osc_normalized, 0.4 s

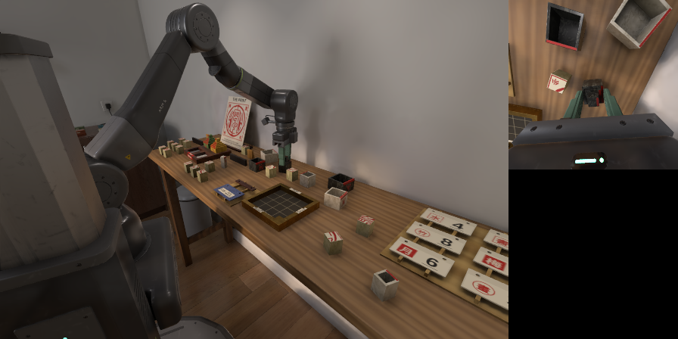R 277 -578 47, 0 0 -100, 58 -81 0, 38. Base. Camera -484 -179 396, 86 -31 -41, -36 -93 -6

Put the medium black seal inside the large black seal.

[0.003, 0.000, 0.193, 0.001, 0.001, -0.028, 1.00, 0.000, 0.000, 0.000]
